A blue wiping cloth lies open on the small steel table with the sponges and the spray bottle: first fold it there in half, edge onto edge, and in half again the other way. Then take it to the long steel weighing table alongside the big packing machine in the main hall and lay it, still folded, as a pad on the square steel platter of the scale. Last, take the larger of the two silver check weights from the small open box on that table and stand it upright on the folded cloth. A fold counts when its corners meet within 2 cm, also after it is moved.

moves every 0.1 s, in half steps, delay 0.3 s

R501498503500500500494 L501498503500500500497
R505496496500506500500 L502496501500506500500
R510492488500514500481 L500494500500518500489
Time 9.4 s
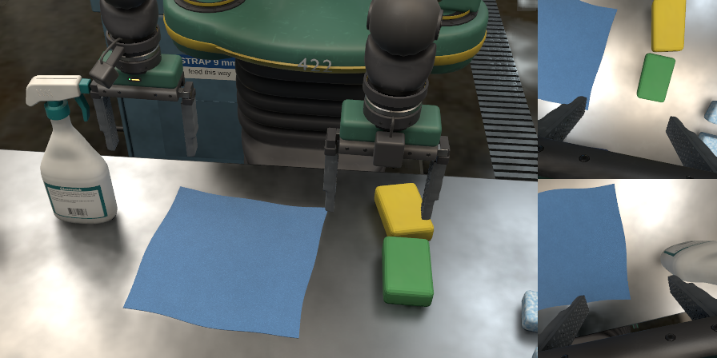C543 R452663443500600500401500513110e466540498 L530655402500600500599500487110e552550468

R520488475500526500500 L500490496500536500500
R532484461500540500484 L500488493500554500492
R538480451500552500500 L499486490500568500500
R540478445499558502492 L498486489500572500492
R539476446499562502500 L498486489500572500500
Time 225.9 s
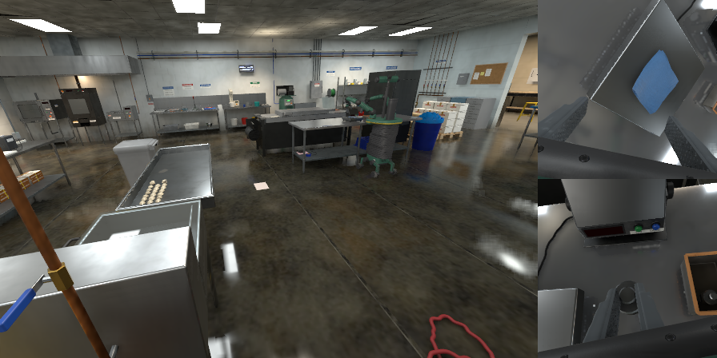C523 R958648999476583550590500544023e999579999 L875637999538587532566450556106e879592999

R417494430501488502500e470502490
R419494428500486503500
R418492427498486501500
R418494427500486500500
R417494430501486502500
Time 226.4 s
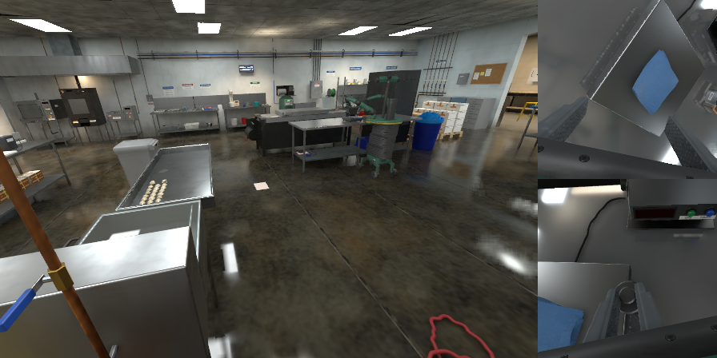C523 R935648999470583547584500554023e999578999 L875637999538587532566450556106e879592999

R422498433501488502500
R429500438501490502500
R439508446
R451514454
R465512466501498502500
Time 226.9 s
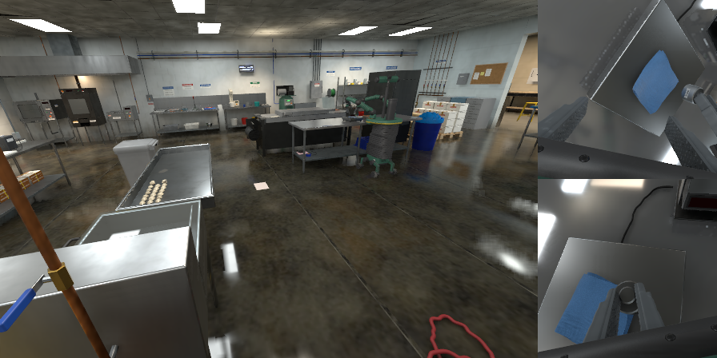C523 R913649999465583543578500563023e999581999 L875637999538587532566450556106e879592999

R480508477e482516506
R492502486
hold
hold
R503492498500500500500
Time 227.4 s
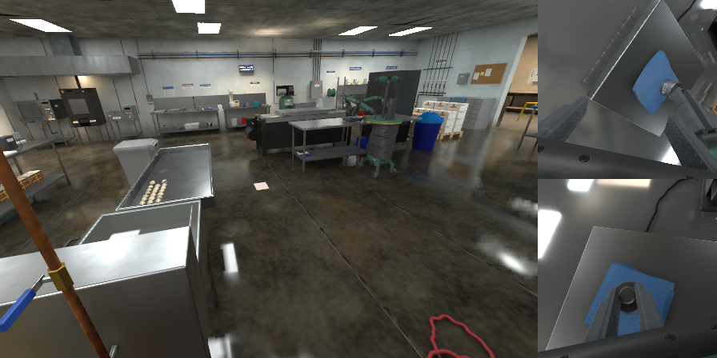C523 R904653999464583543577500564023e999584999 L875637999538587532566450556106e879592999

hold
R503494498
hold
R505500496
R505510496
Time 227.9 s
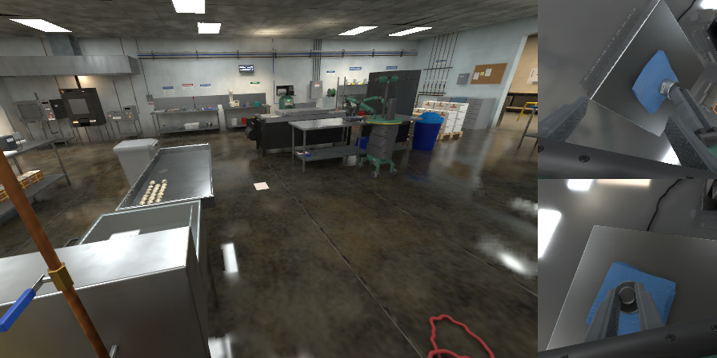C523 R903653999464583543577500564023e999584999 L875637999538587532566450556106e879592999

R503520498
R503524498
R503518498
R505512496
R505506496
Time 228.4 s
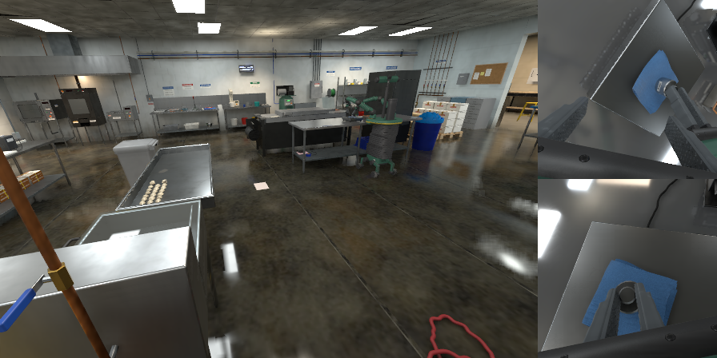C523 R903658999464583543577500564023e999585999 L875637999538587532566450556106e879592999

R503504498500500500510
hold
R504500499500500500515
R504498499
R504494499500500500510
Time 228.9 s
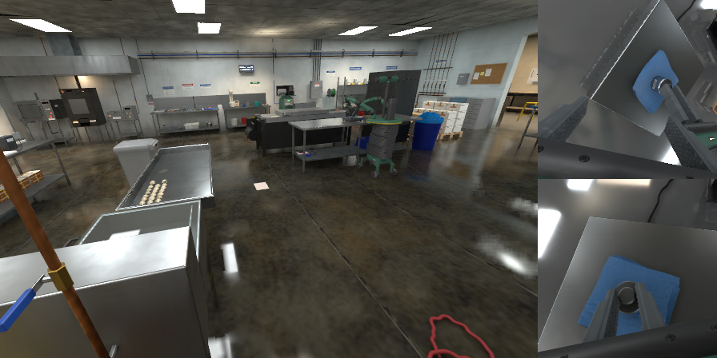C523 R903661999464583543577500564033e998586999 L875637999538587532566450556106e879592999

hold
R503494498
hold
hold
R503486498
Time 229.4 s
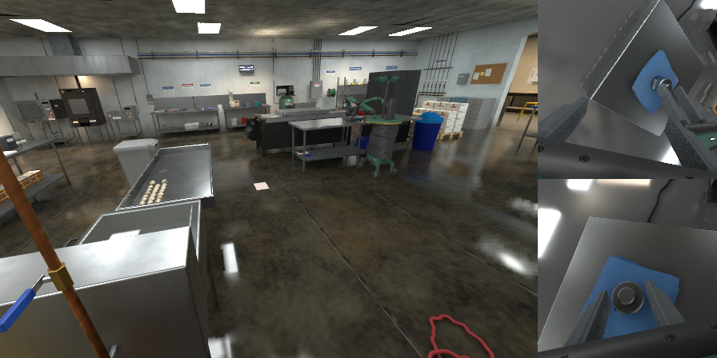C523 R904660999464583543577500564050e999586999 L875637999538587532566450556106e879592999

R503474498
R508458494
R513446488500500500505
R522436473
R534432459500500500507
R546432448
